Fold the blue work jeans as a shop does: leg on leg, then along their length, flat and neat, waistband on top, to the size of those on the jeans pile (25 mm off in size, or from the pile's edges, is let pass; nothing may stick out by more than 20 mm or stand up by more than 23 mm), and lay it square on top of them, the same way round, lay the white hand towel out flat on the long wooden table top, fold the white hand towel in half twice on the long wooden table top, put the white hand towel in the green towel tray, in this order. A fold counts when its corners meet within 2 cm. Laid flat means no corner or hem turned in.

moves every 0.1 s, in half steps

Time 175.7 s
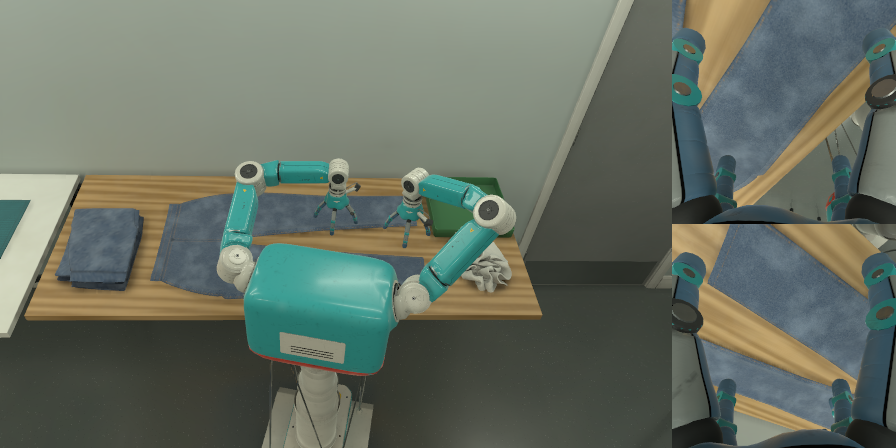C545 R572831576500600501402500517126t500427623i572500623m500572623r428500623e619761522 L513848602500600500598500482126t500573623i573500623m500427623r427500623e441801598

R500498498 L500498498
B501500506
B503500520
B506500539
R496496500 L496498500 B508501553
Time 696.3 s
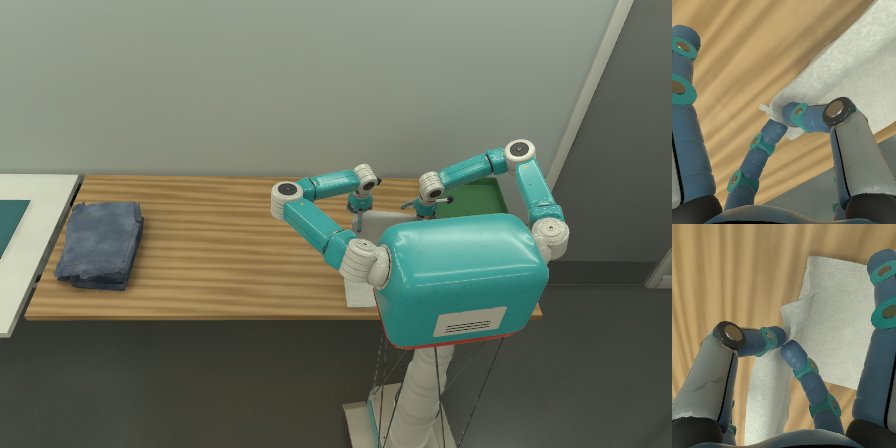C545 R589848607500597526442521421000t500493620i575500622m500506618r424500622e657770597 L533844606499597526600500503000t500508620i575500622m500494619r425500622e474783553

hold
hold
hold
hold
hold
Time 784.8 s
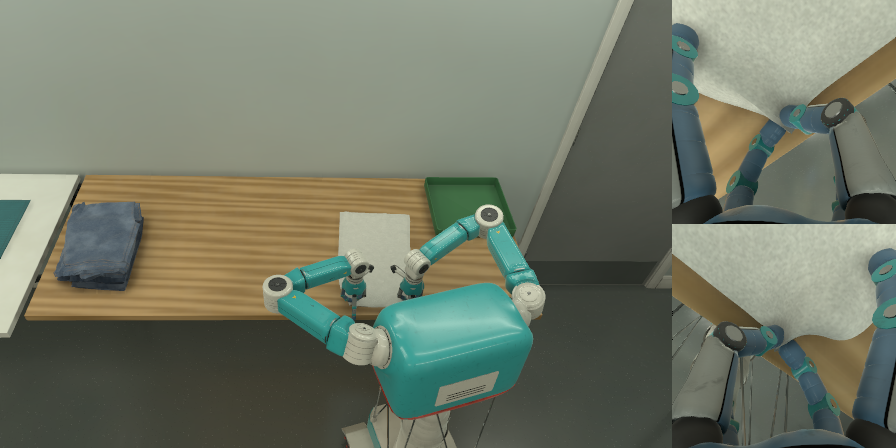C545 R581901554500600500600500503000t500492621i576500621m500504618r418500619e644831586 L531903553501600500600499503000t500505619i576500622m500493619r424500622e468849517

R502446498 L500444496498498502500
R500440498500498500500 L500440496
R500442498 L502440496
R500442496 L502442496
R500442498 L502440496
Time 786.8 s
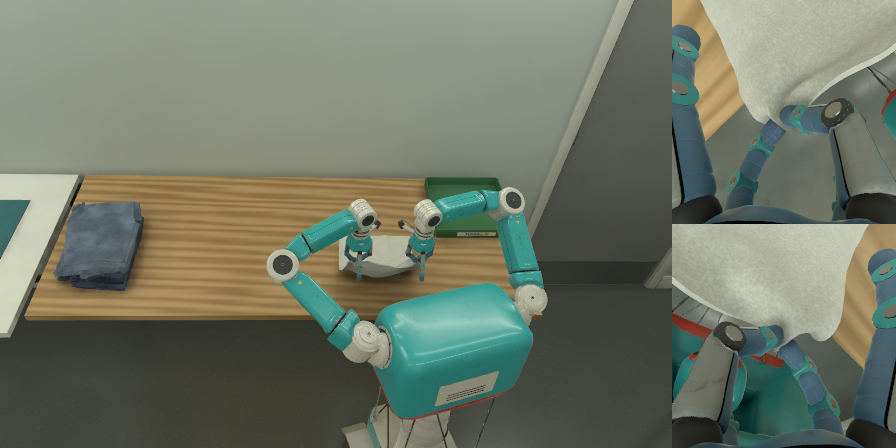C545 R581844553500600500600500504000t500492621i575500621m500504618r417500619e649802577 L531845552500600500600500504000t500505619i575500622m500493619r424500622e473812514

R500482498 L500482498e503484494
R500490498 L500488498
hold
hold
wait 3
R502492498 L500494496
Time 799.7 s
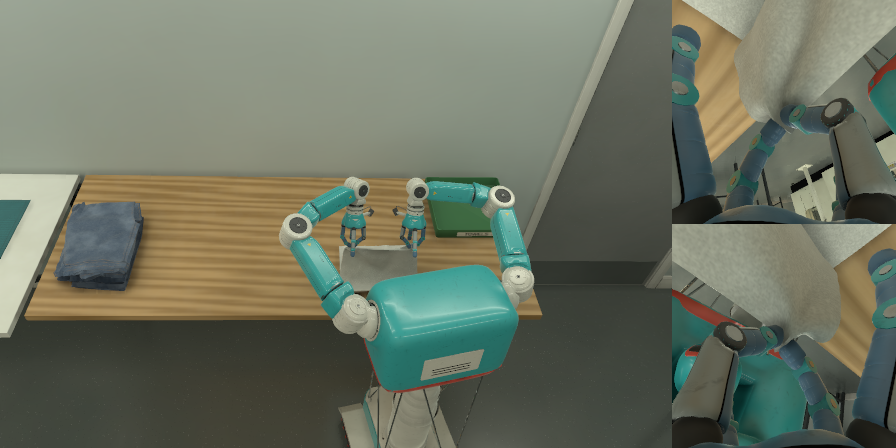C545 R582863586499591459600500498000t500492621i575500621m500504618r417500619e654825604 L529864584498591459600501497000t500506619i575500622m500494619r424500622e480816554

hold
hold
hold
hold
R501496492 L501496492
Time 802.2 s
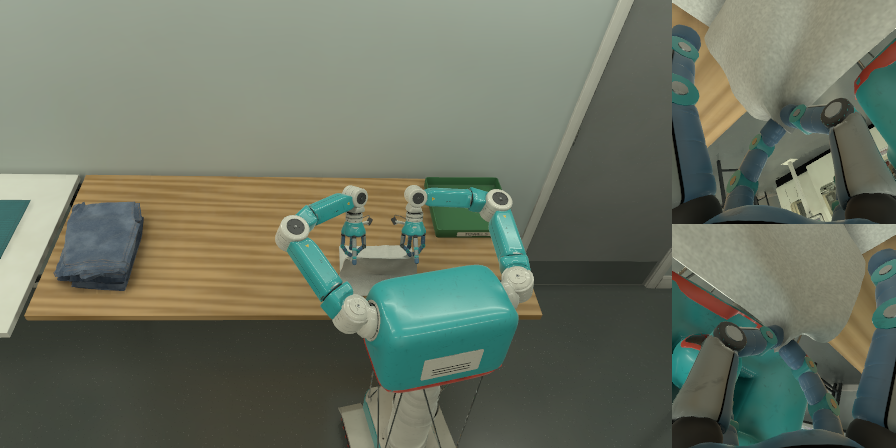C545 R582868581502587451600500504000t500492621i575500621m500504618r417500619e654830605 L529869578502587451600500503000t500506619i575500622m500494618r424500622e478817552

R499524526498500500500 L499522526
R499522526496500500500 L499522526496500500500e516512516
R501520526496500500500 L499520526
R501520526496500500500 L501520528498500500500
R499520528 L501522528496500500500
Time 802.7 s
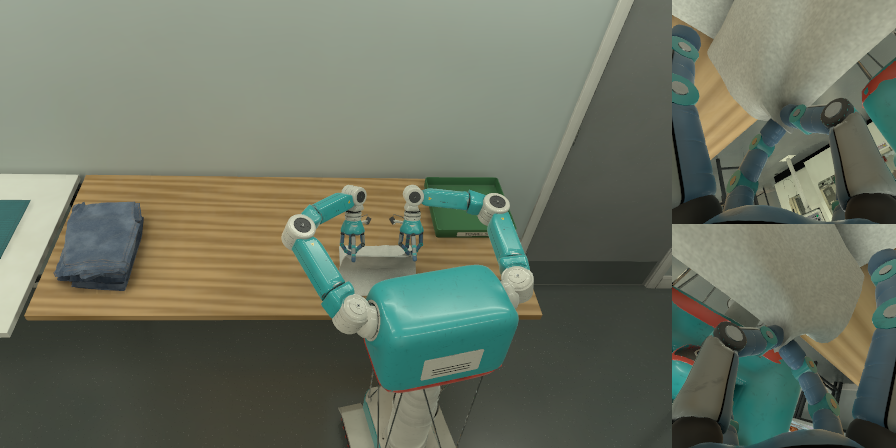C545 R582875588502585448600500504000t500492621i575500621m500504618r417500619e653835605 L529876585501586448600500503000t500506619i575500622m500494618r424500622e482821557

R499522530498500498500 L499522528496500500500
R499522530496500498500 L497522530496500500500
R499522530496500500500 L499520530
R499520528498500500500 L501520528498500498500
R501518524498500500500 L501518524498500498500
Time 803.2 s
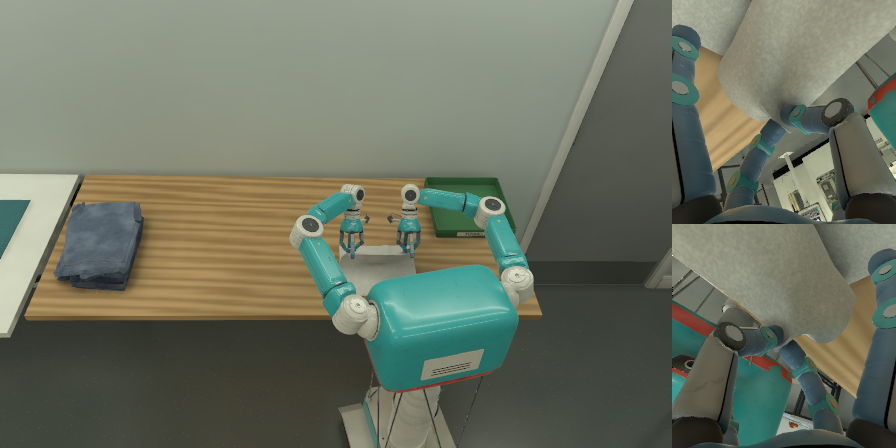C545 R582881597502584445600500504000t500492621i575500621m500504618r417500619e651839605 L529882594502584445600500503000t500506619i575500622m500494618r424500622e488827562

R500514518498500500500 L498514518498500500500
R499508514 L499508514e517504510
R499504508 L501504508e515496508
R500500502500500500500 L500500502500500500500
L500498500
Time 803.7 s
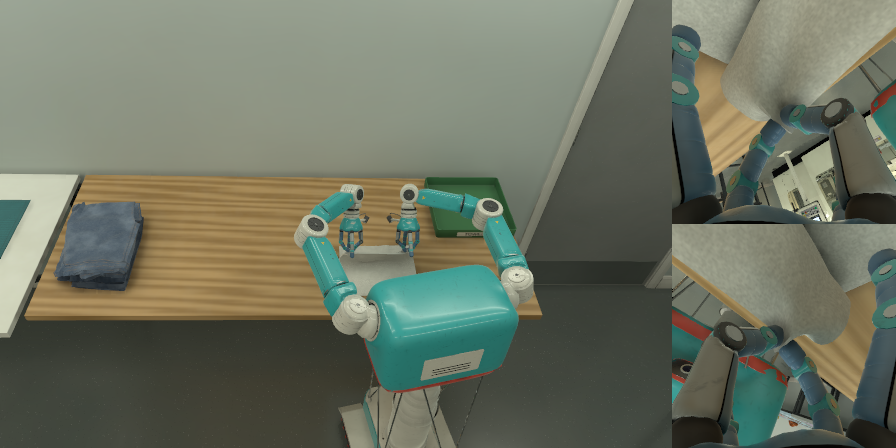C545 R582884600502583444600500504000t500492621i575500621m500504618r417500619e649841605 L529885597502583444600500503000t500506619i575500622m500494618r424500622e492828564

hold
hold
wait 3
R500500500 L500498500
R500502504 L500502504
R501506508 L501506508498500500500
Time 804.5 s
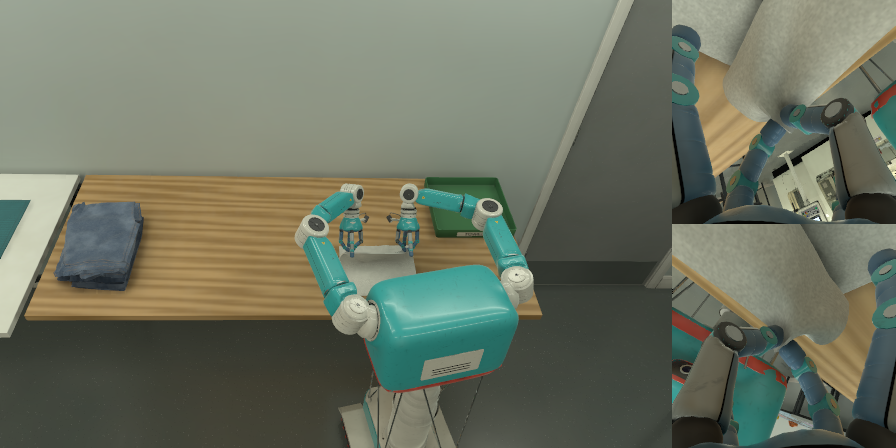C545 R582884600502583444600500503000t500492621i575500621m500504618r417500619e649841605 L529885597502583444600500503000t500506619i575500622m500494618r424500622e493828565

R501508512498500500500 L499508510
R502512516 L499512514498500500500
R502514520 L500514518
R500514520498500500500 L502516520498500500500
R500514520 L500514520
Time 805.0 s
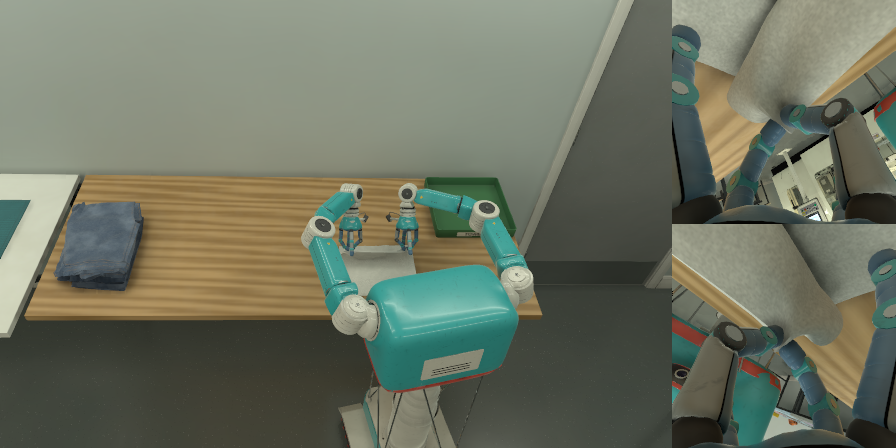C545 R582888606502582443600500504000t500492621i575500621m500504618r417500619e647843605 L529889603502582442600500503000t500506619i575500622m500494618r424500622e498833568

R500516520 L500514518
R500514520500500500500 L502514518498500500500
R500514520 L502514518
R502512518498500500500 L500514516
R501510514 L499510514
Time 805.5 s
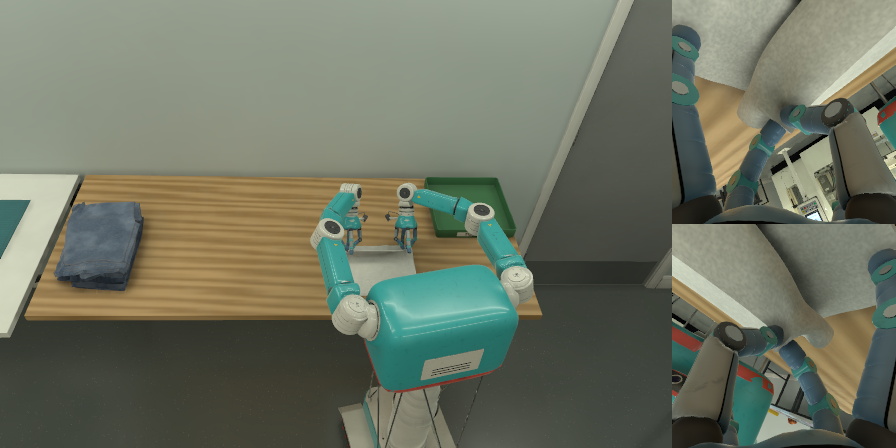C545 R582893611502581441600500503000t500492621i575500621m500504618r417500619e643846604 L529894608502581442600500503000t500506619i575500622m500494619r424500622e506838570

R499508510 L501508510
R501504508 L501504506500500500500
R501502506 L500502504
hold
hold
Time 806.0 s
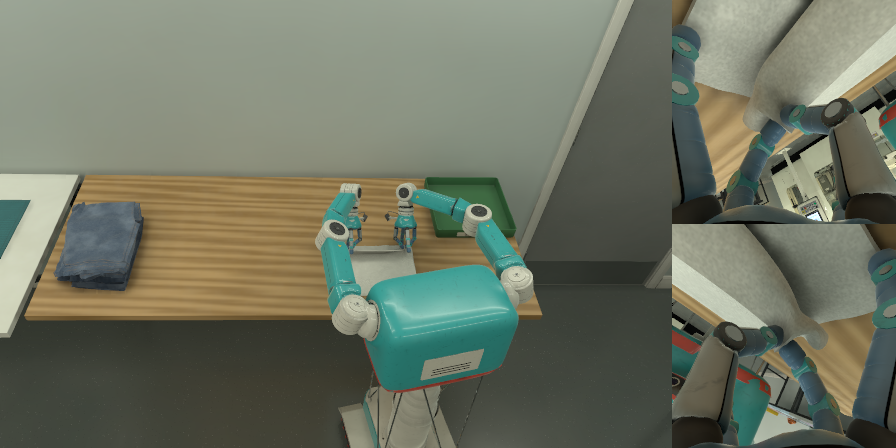C545 R582894613502581441600500503000t500492621i575500621m500504618r417500619e641847604 L529895610502581441600500503000t500506619i575500622m500494619r424500622e510840571

hold
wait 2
R502496500t500523481i501500500m500472474r497500498 L498496500t500481484i501500499m500529473r499500499
R504494500t500509492i509500496m500488490r496500497 L496494500t500494494i509500495m500514489r491500495
R504494502502500500500t500489501i513500493m500512503r491500494 L496494500t500513503i512500493m500490502r488500494
R504492502t500481503i515500491m500523505r487500489 L496494500502500500500t500521504i516500490m500479504r484500490
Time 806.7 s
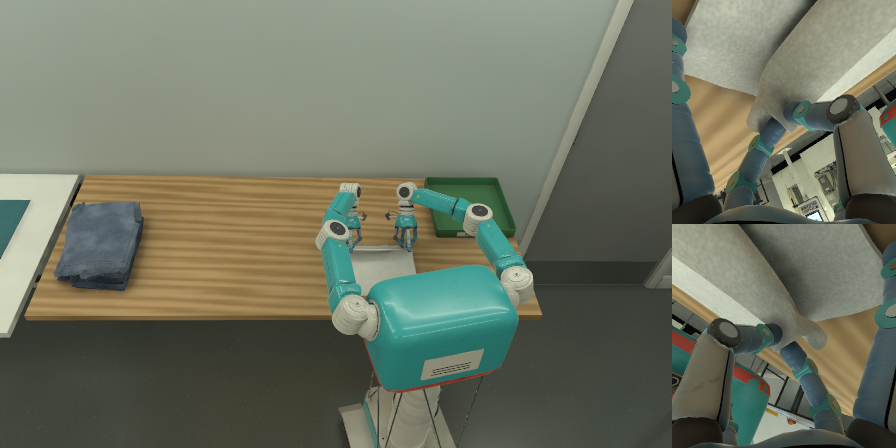C545 R582894614502581442600500503008t500487621i585500617m500508619r414500617e642847604 L528895610502581442600500503008t500512620i584500617m500491619r414500617e510840571

R504492500502500500500t500480503i512500491m500526506r488500491 L496494500t500522505i514500491m500476505r488500492
R504494500502500500500t500488502i509500493m500517503r491500492 L496492500502500502500t500513502i510500493m500484503r495500496
R504494502t500496500m500507501r495500495 L498492500502500502500t500504500m500494501r497500497
R504494502502500500500m500501500r498500498 L496494500502500500500r496500497
R504494502t500501500 L496494500502500500500t500499500
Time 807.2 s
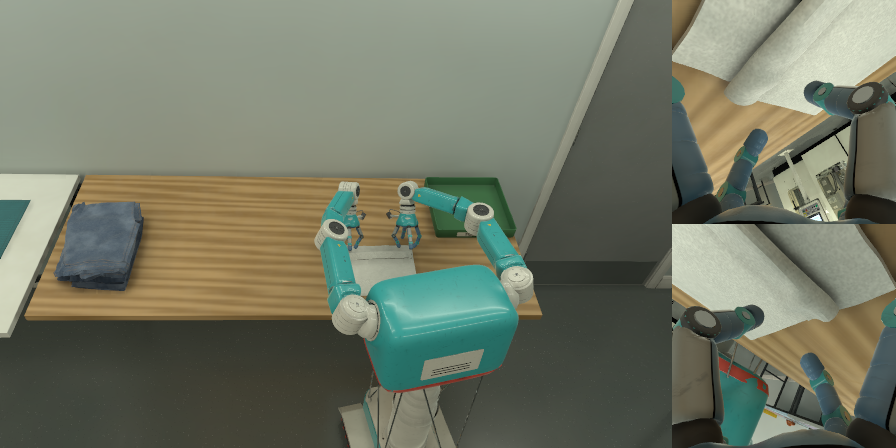C545 R583893614502582443600500503043t500472623i595500609m500528623r404500609e643846604 L527894611502582443600500503043t500528623i596500609m500472623r406500611e509839571

R504494500504500500500 L496494500502500500500
R504492500 L498494500502500500500
R504492500 L498494500502500500500
R504494502502500500500 L496492500
L496494500502500500500
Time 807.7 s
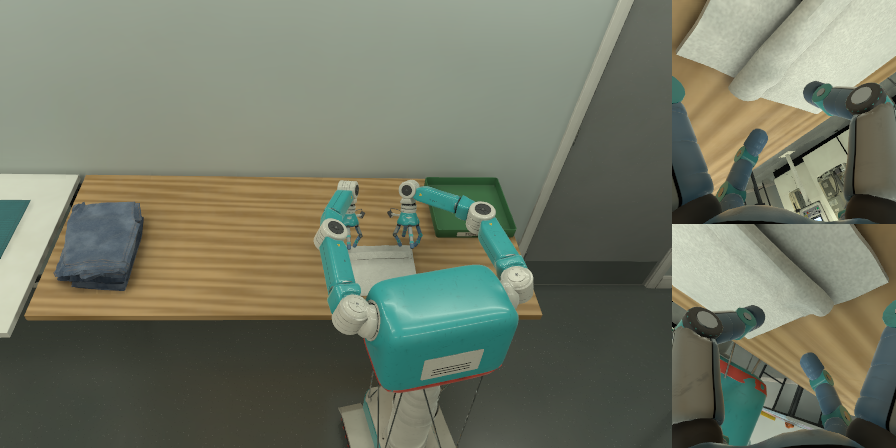C545 R584892615502583445600500503042t500472623i596500609m500528623r404500608e644845604 L526893611502583444600500503042t500528623i596500609m500472623r404500609e509839571

R502496500
L500496498
hold
hold
R497498492504500502500t500496500m500504500 L503498494506500501500t500505500m500496500
